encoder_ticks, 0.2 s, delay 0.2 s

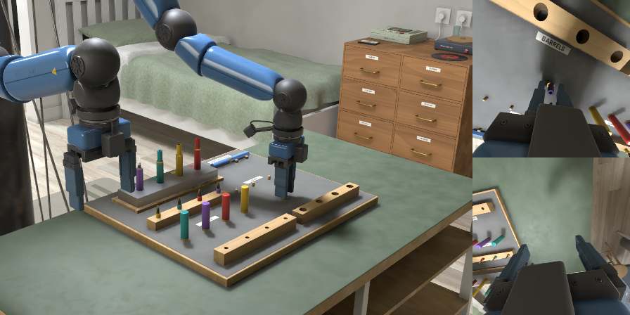R joints -5 30 78 -1 -108 4, 611 -186 1015, 0 0 -100, 0 -100 0, 94. L joints 13 33 43 1 -77 2, 605 321 863, 0 0 -100, 26 -97 0, 26. Torso joints 811. Base. Camera 1453 -784 1474, -63 69 -36, 73 68 3
1996,2385,2941,2042,823,2098,94,2192,2428,2542,2054,1175,2072,26,811,0,0,2048

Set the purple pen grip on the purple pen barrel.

1996,2385,2940,2042,823,2098,94,2191,2435,2522,2053,1189,2073,8,811,0,0,2048
